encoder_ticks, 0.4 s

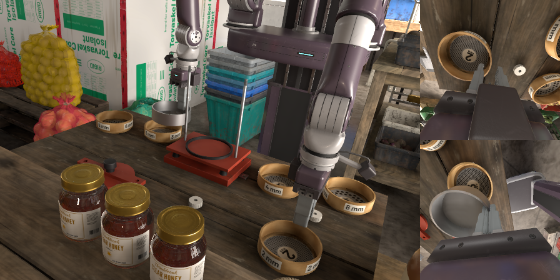R joints 14 33 39 116 6 -9 -105, 299 -251 870, 0 -2 -100, -100 8 -1, 4. L joints 6 72 15 55 0 39 -95, 563 238 826, -1 0 -100, -100 0 1, 28. Torso joints 795. Base. Camera 1164 325 1241, -80 -43 -42, -51 86 9
2203,2423,2496,3369,2121,1945,851,4,2112,2867,2215,2675,2047,2487,964,28,795,0,0,2048

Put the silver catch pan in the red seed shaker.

1910,2397,2557,3397,2072,1886,1165,0,2112,2867,2215,2676,2047,2487,963,28,795,0,0,2048
